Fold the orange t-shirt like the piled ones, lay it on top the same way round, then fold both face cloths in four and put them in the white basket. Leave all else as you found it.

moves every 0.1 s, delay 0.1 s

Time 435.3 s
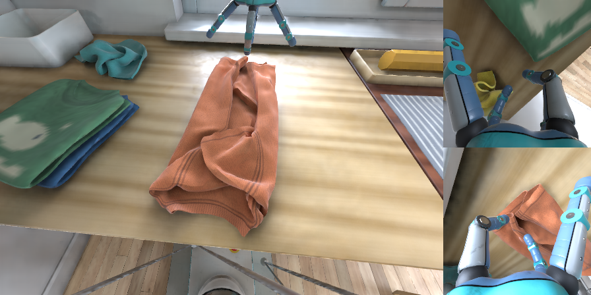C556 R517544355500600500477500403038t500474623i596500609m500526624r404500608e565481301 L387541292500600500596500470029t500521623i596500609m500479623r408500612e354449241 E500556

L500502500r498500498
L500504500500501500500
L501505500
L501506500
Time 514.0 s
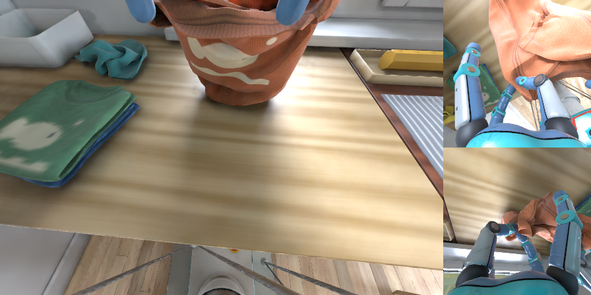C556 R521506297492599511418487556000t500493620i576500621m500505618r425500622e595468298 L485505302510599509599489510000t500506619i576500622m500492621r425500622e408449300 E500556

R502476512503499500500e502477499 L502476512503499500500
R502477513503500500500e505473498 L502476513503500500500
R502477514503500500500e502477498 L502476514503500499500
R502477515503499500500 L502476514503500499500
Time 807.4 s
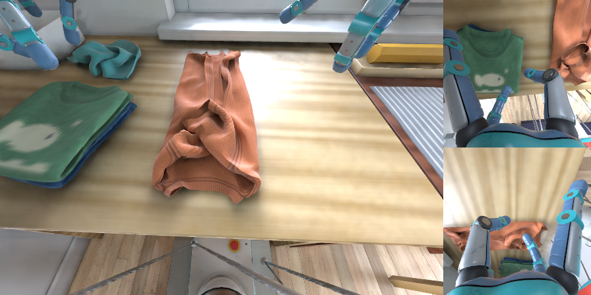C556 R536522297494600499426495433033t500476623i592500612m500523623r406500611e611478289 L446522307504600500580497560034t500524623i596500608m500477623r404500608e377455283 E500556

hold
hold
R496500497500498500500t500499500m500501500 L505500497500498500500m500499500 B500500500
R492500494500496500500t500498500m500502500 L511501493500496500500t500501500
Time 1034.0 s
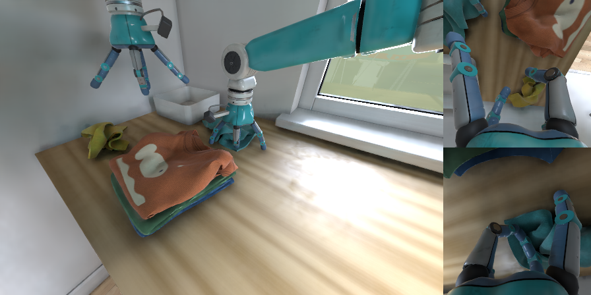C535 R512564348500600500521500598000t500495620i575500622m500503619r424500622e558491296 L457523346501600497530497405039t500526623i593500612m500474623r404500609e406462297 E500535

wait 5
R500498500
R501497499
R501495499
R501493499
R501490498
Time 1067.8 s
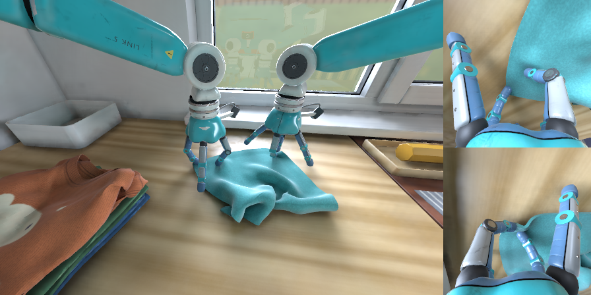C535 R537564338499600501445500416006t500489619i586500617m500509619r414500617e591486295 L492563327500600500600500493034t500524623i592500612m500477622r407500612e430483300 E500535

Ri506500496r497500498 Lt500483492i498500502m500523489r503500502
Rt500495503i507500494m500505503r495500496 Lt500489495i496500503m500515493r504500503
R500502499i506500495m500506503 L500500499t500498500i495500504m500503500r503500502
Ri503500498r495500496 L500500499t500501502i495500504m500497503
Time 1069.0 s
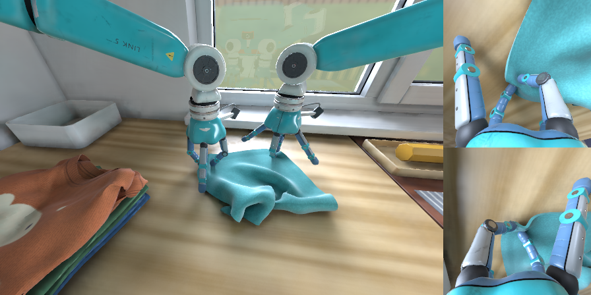C535 R537564338499600501445500416009t500489620i595500610m500511620r407500611e590485295 L492564327500600500600500493008t500510620i588500616m500489620r412500615e431483300 E500535

R501502499t500490503m500510503 Lt500511504m500489504
R501502499t500490503m500510503 Lt500511503i505500495m500490504
Rt500490503m500510503r498500498 L500502500t500511503i503500497m500490504r497500497
Rm500509503r496500496 Lt500510503i503500497m500490504r497500497
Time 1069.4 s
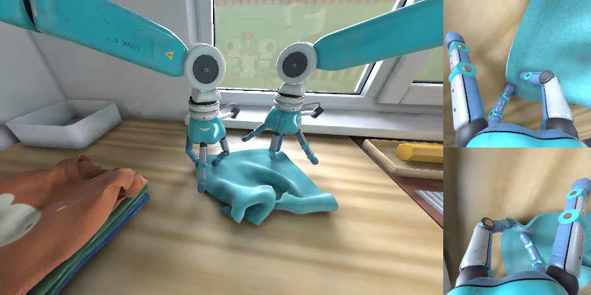C535 R537564338499600501445500416021t500483622i594500610m500517622r408500612e591485295 L492563327500600500600500493020t500517621i593500611m500484621r409500613e430483300 E500535

R501502500t500500501i502500498m500499500 L500502499t500500501m500499501r495500496
Rt500508498i499500500m500489496r497500498 L499502499t500491497i501500499m500510496r496500497
Rt500514494i497500502m500480490r501500500 Lt500485494i499500501m500518491r499500500
Rt500514493i495500504m500480489r503500503 Lt500486493i496500503m500519489r504500503
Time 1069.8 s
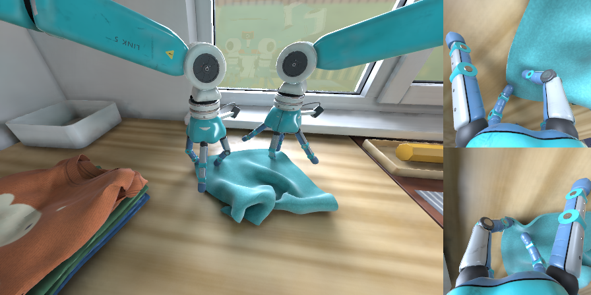C535 R537564338499600501445500416021t500482622i594500611m500517621r408500612e591485295 L492563327500600500600500493021t500518622i592500612m500484621r407500611e430483300 E500535

R500500498t500510495i496500503m500486492r505500504 Lt500490495i496500503m500514492r506500505
R500499498t500505498i497500502m500492497r506500504 Lt500494498i496500503m500509496r505500504
R500501499t500504499i498500501m500494498r506500504 L500500499t500495498i495500503m500507497r503500502
Rt500502500m500497500r505500503 L500501499t500496499m500505498
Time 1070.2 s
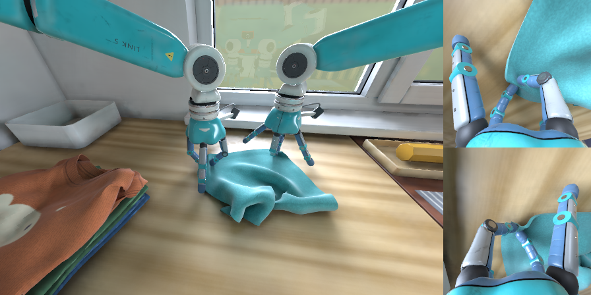C535 R537564337499600500445500416002t500491619i586500617m500506617r412500615e591485295 L492564327500600500600500493003t500510619i588500615m500493617r412500616e430483300 E500535

Rt500501501i501500499m500499501r506500503 L500502499t500498500i497500502m500502500r502500501
R500502499t500500501m500501502 Lt500499501i495500503m500499502r502500501
Rt500499501i505500497m500502502 Lt500501501i497500502m500498502r502500501
Rt500498502i507500495m500503503r499500500 Lt500502502i500500499m500497503
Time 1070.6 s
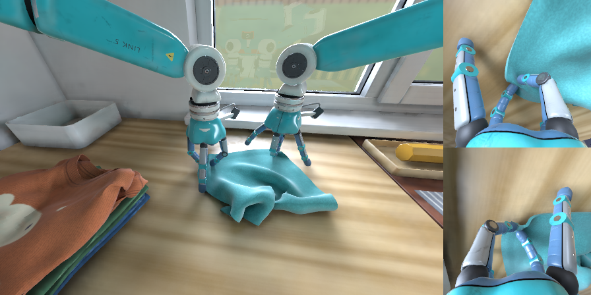C535 R537564338499600501445500416003t500491620i581500620m500507619r419500619e590486295 L492564327500600500600500493004t500510620i583500618m500493619r416500618e431483300 E500535

Ri507500495m500503502r497500499 Li503500498r499500499
R500502499t500496503m500505503r492500495 Lt500504503i508500495m500496503r494500496
Rt500495503i513500489m500507504r486500490 L499502499t500503502i513500490m500497502r487500491
R500502499t500494503m500507504 Lt500499500i508500494m500503499r492500494
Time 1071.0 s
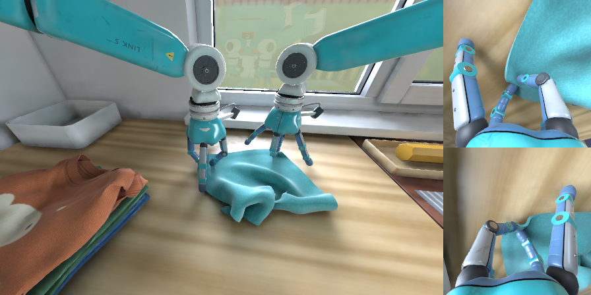C535 R537564338499600501445500416004t500491620i584500618m500508620r416500618e590485295 L492564327500600500600500493005t500509620i585500617m500492620r415500617e431483300 E500535

Rt500498501i510500492m500501501 L500502499t500494497i500500499m500510495r500500499
Rt500505498i504500497m500492496r499500499 Lt500489494i495500504m500516490r505500504
R501502500t500511494i499500501m500484490r504500503 Lt500489494m500516490r505500504
Rt500511494i495500504m500483489r506500505 L499501499t500489494i494500504m500516490r506500504
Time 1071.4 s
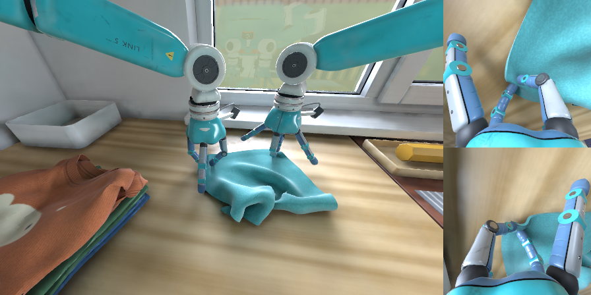C535 R537564338499600501445500416003t500491620i594500611m500508620r405500610e591485295 L492564327500600500600500493003t500509620i590500613m500493619r410500613e431483300 E500535

R500501499t500511494i493500505r505500504 Li494500504r506500504
Ri494500505r505500504 Li494500504r506500503
R500502499i495500504r505500504 L499502499i494500503r506500503
Ri494500504m500483489r505500503 Li495500503r506500503
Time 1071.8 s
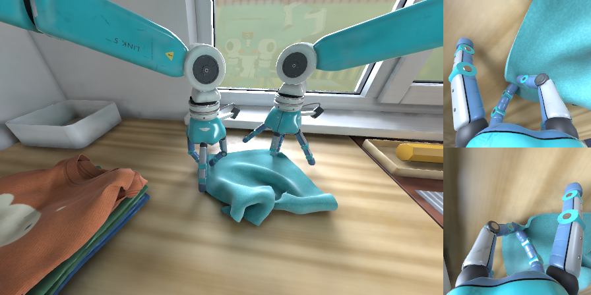C535 R537564338499600501445500416001t500492620i588500615m500507620r411500615e590485295 L492564327500600500600500493002t500508620i583500618m500493619r417500618e430483300 E500535

Ri497500502r503500502 Li496500502r505500503
Rr502500501 Li496500502r504500502
Ri503500498r503500502 Li498500501
Ri503500498 Li498500501
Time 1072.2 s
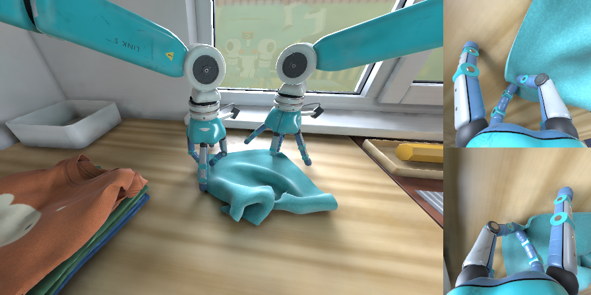C535 R537564338499600501445500416001t500493620i582500620m500507620r415500618e590485295 L492564327500600500600500493002t500508620i578500621m500493619r422500621e430483300 E500535

Lr502500501
hold
Li499500500
hold
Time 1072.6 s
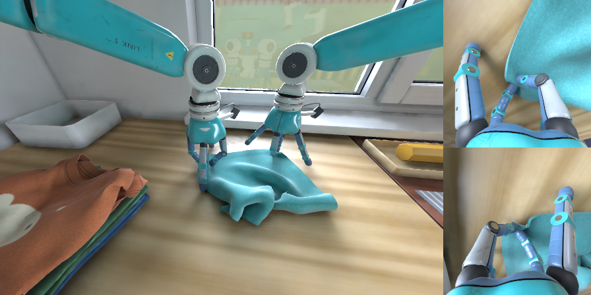C535 R537564338499600501445500416001t500492620i582500619m500507620r418500619e590485295 L492564327500600500600500493002t500508620i576500622m500493620r423500621e430483300 E500535

Rr499500499
hold
Rr500500499
Rr502500501
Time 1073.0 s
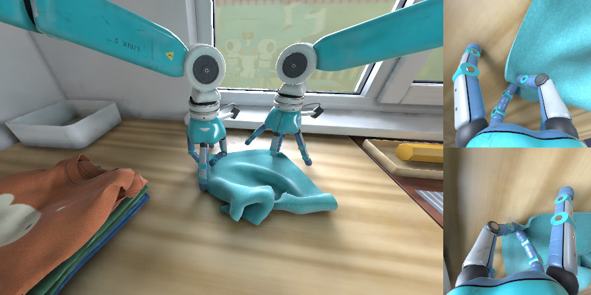C535 R537564338499600501445500416001t500492620i583500619m500507620r418500619e590485295 L492564327500600500600500493002t500508620i575500622m500493620r423500621e430483300 E500535

Rr504500502
Rr505500502
hold
R500501499r503500501 L499501499
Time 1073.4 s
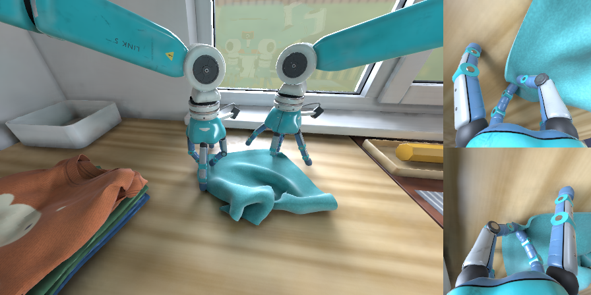C535 R537564338499600501445500416001t500492620i583500619m500507620r422500621e590485295 L492564327500600500600500493002t500508620i575500622m500493620r423500621e430483300 E500535

R500499499 L499499499
R500497499t500511493 L499497500
R500494499 L500495500t500489493
R500491499 L500492499m500516489
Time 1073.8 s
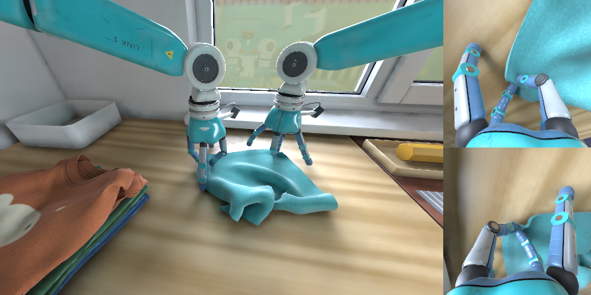C535 R537564337499600500445500416001t500492620i583500619m500507620r424500621e591485295 L492563327500600500600500493002t500508620i575500622m500493620r424500622e430483300 E500535

R500489499 L500490499
R500488499 L500489499
R500488500 L500488500
R500489500 L500489500
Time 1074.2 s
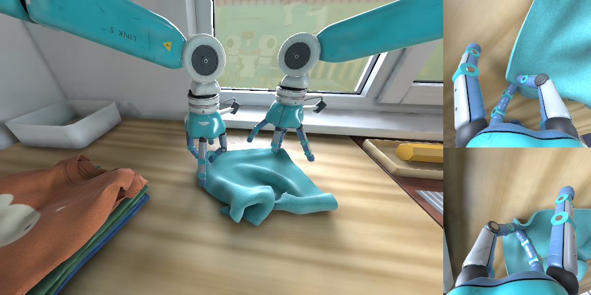C535 R537560337499600500445500416001t500492620i583500619m500506620r424500621e592483295 L492560327500600500600500493002t500508620i575500622m500493620r425500622e430481300 E500535

R500490499 L500491499
R500492499 L500493499
R500494499 L500494499
R500495500 L500495499
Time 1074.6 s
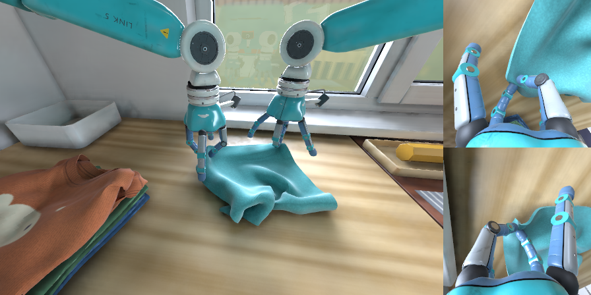C535 R537556337499600500445500416001t500492620i583500619m500506620r424500621e592481295 L492556327500600500600500493002t500508620i575500622m500493620r425500622e429479300 E500535

hold
hold
hold
hold
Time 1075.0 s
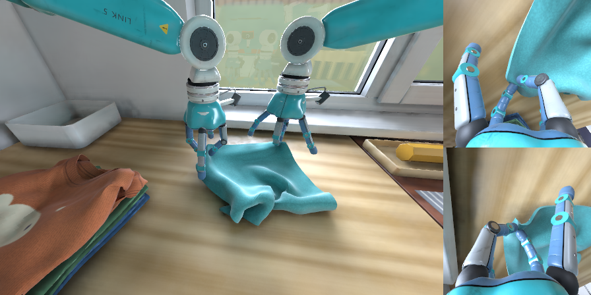C535 R537555337499600500445500416001t500492620i583500619m500506620r424500621e592481295 L492556326500600500600500493002t500508620i575500622m500493620r425500622e429478300 E500535

hold
R501499498
hold
hold
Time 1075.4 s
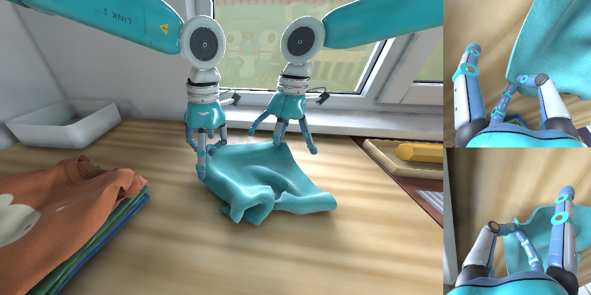C535 R537555337499600500445500416001t500492620i583500619m500506620r424500621e593481295 L492556327500600500600500493002t500508620i575500622m500493620r425500622e429478300 E500535

hold
hold
hold
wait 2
R501495498 L500495499
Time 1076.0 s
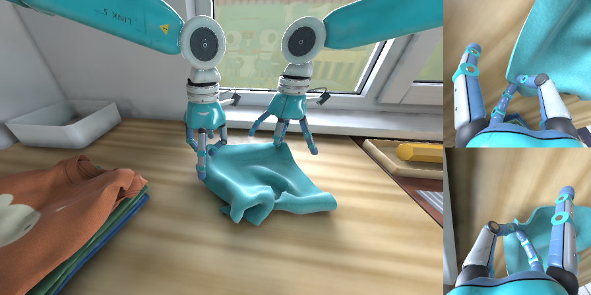C535 R538555337499600500445500416001t500492620i583500619m500506620r424500621e593481295 L492556327500600500600500493002t500508620i575500622m500493620r425500622e429478300 E500535

R502491496500501500500 L500490499500501500500
R504486494500502499500 L501485499500502500500
R505482492500503499500 L501482499500503500500
R506478491500504500500 L501479499500504500500
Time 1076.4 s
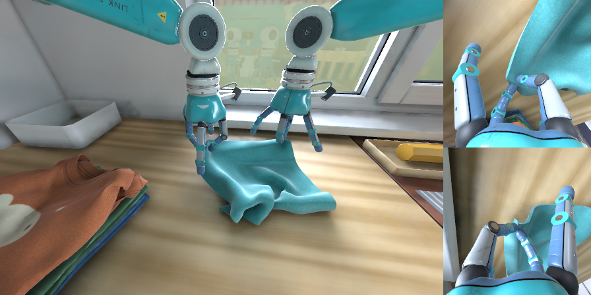C535 R539551335500600500444500417001t500492620i583500619m500506620r424500621e595479294 L492551326500600500600500491002t500508620i575500622m500493620r425500622e428476301 E500535

R506476490500504500500 L501475499500504500500
R506474491500504500500 L501474499500503500500
R506473492500505499500e509483497 L501474499500504500500
R507474492499505499500e508481497 L501474499500504501500
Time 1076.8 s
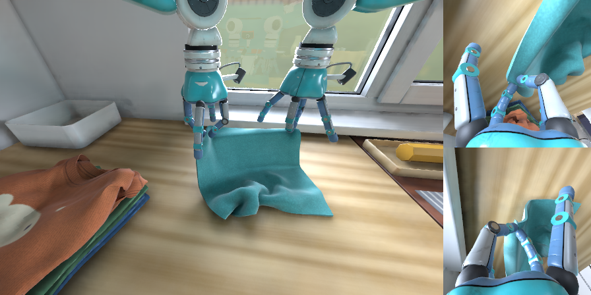C535 R541541332500600501438500421001t500492620i583500619m500506620r424500621e600473293 L493541326500600500599500485002t500508620i575500622m500493620r425500622e427470301 E500535

R506474493499504500500 L501473499500504501500
R506474494500505500500 L501473500500504500500t500488493
R506473495500505499500 L500473501500505500500
R506472495500505499500 L500473502500505500500
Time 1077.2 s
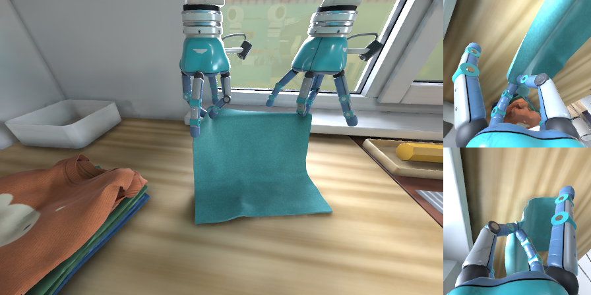C535 R543530329500600500433500426000t500493620i583500619m500506620r424500621e603466291 L493530326500600500598500479002t500509621i575500622m500493620r425500622e427464301 E500535

R506473495500505500500 L501473503500505500500
R506473496500506500500 L501473504500505500500
R506472497500506499500 L500472505500505501500
R505472497500505499500 L500472506500505501500
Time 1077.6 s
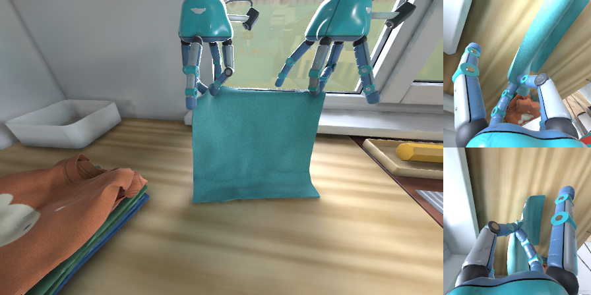C535 R545519327500600500427500431000t500493620i583500619m500506620r424500621e606460289 L494519328501600500596500471002t500509621i575500622m500494620r425500622e427459300 E500535

R505472497500505500500 L500473506500505501500
R505472498500505500500t500511493 L500473505500504500500
R505473498499504499500 L500473505500504500500
R505473499499503499500e501485496 L499473506500503501500
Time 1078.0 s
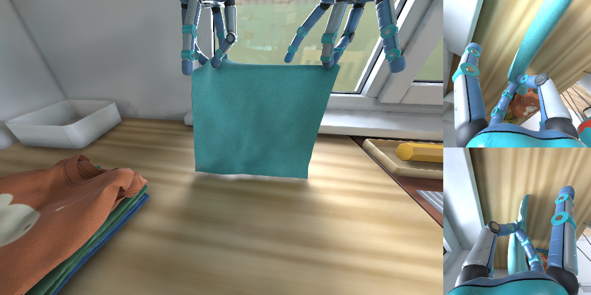C535 R546507326500600500423500436000t500493620i583500619m500506620r424500621e608454287 L495507330501600500593499464002t500509621i575500622m500494619r425500622e429453300 E500535

R504474499500503499500 L499474506500503501500
R502475499501503500500 L502475504500503500500
R501479499500502500500 L502479503500503500500
R500485499500501500500t500497504i513500490m500503504r479500487 L501485502
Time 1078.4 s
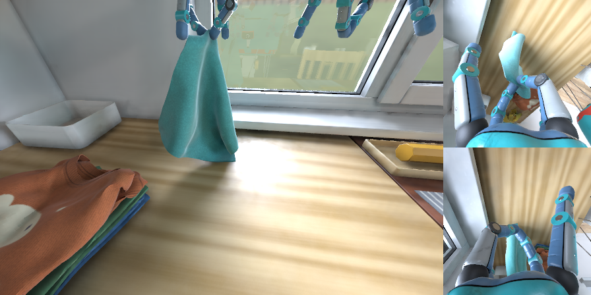C535 R548497326500600500420501440000t500496619i583500619m500504619r424500621e608449286 L495497333500600500591500460002t500508621i575500622m500494619r425500622e431449299 E500535

hold
R500498499t500499503i511500491m500502504 L500497500
Rt500503501m500498501
Rt500504500m500496500
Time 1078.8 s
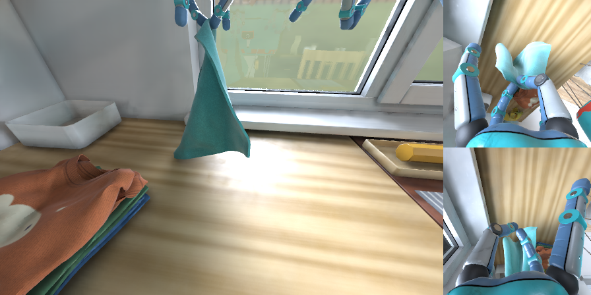C535 R548495326500600500420500440000t500493623i594500610m500507623r405500609e608447285 L495495333500600500591500459002t500508621i575500622m500494619r425500622e432447298 E500535

Rt500506497i501500499m500491495r501500500
Rt500512492i499500501m500482488r503500503
Rt500509495i494500505m500486492r505500504
Rt500503499i493500505m500495498r505500504
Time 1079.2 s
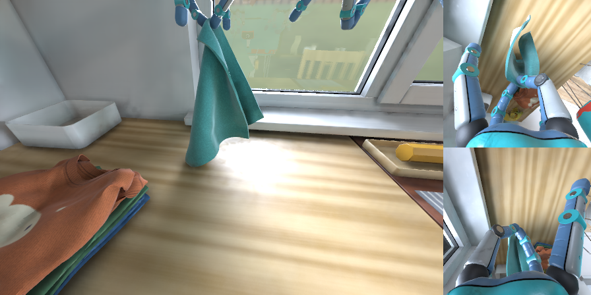C535 R548495326500600500420500440000t500496622i593500611m500504623r406500610e608447285 L496495333500600500591500459002t500508621i575500622m500494619r425500622e432447298 E500535

Rt500502499i496500503m500496498r505500504
Rr505500504
Ri499500500r504500503
Ri499500500r502500501
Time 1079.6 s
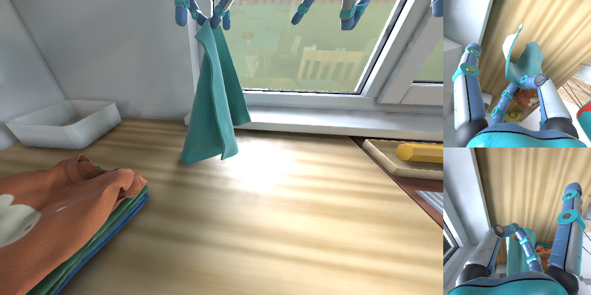C535 R548495326500600500420500440000t500495623i588500615m500505623r412500615e608447285 L496495333500600500591500459002t500508621i575500622m500494619r425500622e432447298 E500535

Ri499500501r500500499
Ri499500501r501500500
Rt500502498i499500501m500496497
Ri500500499
